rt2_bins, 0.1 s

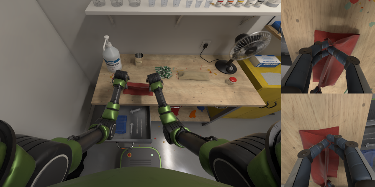R 627 -89 955, 0 0 -100, -100 3 0, 0, tips 0 -6 146, 12 5 147, -12 5 148. L 652 130 955, 0 0 -100, 100 0 0, 0, tips 0 7 146, 12 -5 148, -12 -3 146. Base. Head 0 58. Camera 104 0 1725, 53 0 -85, 0 -100 0

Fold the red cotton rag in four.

0 128 128 128 128 128 128 247 128 110 134 128 143 132 128 144 132 128 128 128 128 128 128 246 128 146 134 128 112 132 128 113 132 128 128 128 128 128
